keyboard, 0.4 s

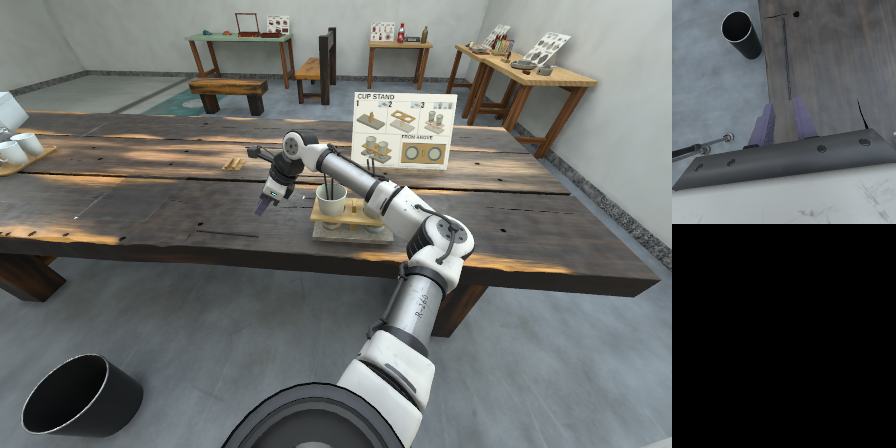R -210 431 530, -58 81 1, 2 0 100, 27. Base. Camera 561, 0 68 73, 100 0 0

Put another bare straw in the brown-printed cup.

> a40 f56 w10 i1 e12 j10
